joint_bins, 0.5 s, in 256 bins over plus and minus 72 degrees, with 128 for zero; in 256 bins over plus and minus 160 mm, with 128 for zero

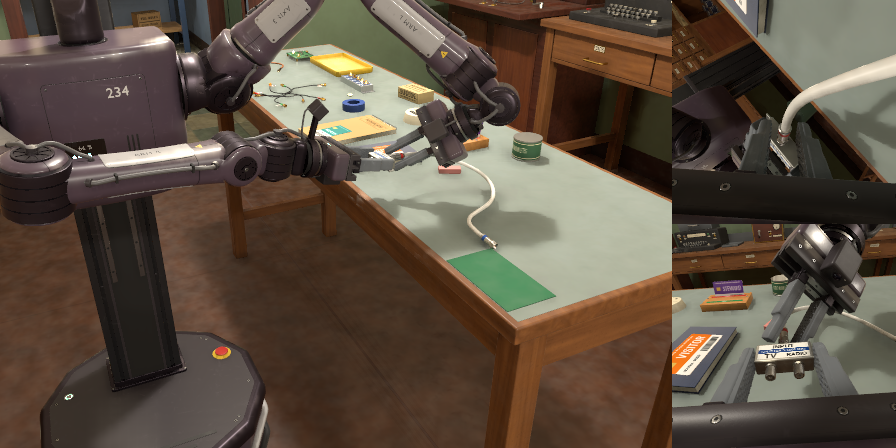R joints 83 -19 -97 82 -7 -8 -94, 275 450 880, -8 97 -23, 100 8 0, 54. L joints -26 143 -44 87 4 107 67, 273 491 874, -48 -71 -51, 69 6 -73, 23. Torso joints 507. Camera 1216 -47 1312, -81 35 -47, 41 91 -2

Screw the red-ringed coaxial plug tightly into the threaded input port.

128 128 128 128 128 128 128 103 125 128 130 126 128 131 129 17 128
